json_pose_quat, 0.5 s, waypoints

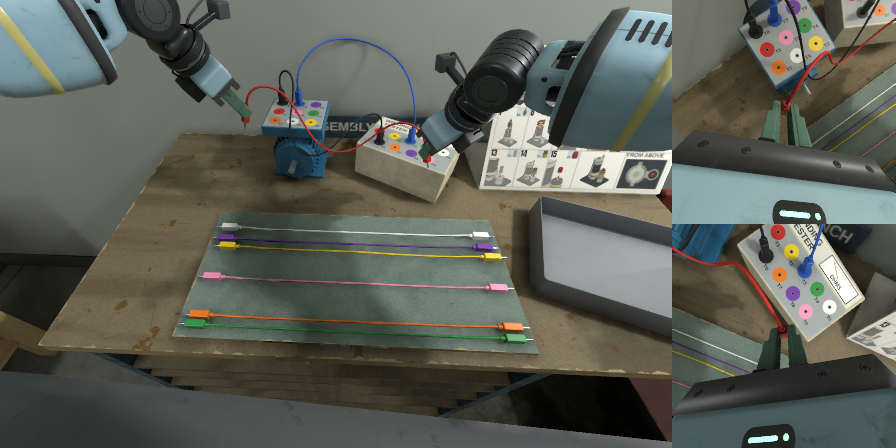R 648 -130 1008, 44 16 -88, 61 -78 17, 11. L 673 235 1061, 40 -28 -87, -70 -70 -10, 11. Base. Camera 170 7 1349, 63 6 -77, 9 -100 0
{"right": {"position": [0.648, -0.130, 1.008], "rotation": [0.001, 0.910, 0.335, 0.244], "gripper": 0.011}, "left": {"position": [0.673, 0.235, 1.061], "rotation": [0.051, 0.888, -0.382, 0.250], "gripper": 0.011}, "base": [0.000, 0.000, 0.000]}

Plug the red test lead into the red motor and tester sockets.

{"right": {"position": [0.735, -0.092, 1.008], "rotation": [-0.066, 0.907, 0.230, 0.347], "gripper": 0.000}, "left": {"position": [0.750, 0.222, 1.071], "rotation": [0.118, 0.877, -0.300, 0.355], "gripper": 0.000}, "base": [0.000, 0.001, 0.000]}
